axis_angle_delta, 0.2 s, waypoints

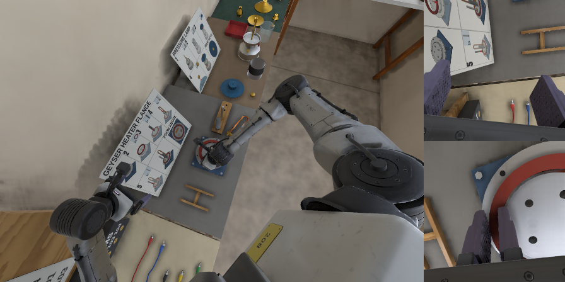R 366 -159 902, 33 23 -91, 31 -94 -12, 13. L 407 104 1144, 17 -41 -90, -98 -16 -12, 94. Base. Head -44 69. Camera 200 -39 1685, 26 -25 -93, -70 -71 0

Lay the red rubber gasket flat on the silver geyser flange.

right position: -0.1 0.1 -0.1; rotation: -0.94 -0.14 -0.30 0.1; gripper: 2.7
left position: 0.0 0.0 0.0
base: 0.0 0.0 0.0
